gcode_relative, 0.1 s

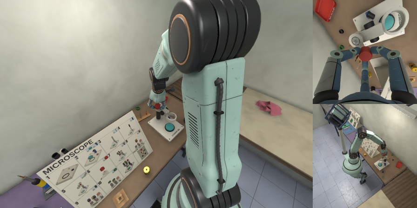R 386 -209 1007, 14 -11 -98, -59 79 -18, 28, tips 0 -20 146, 20 12 146, -19 11 146. Base. Camera 28 154 1543, 50 -49 -72, -70 -71 0

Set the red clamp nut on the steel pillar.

G91 G1 X4.7 Y-8.8 Z9.2 A2.0 B1.9 C0.8 S13.1
